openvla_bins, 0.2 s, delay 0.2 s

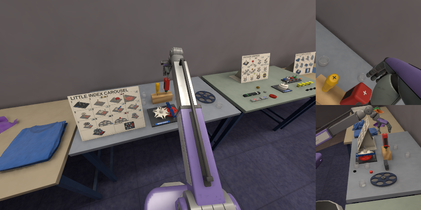R 67 -235 858, 0 75 66, -28 -64 72, 61, tips 15 9 122, 21 86 123, 4 86 123, -12 87 119, -27 87 105. Base. Camera 644, 0 -74 -67

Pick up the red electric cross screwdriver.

128 140 139 128 128 128 149 128 134 128 128 126 128 128 127 128 128 126 128 128 126 128 128 128 128
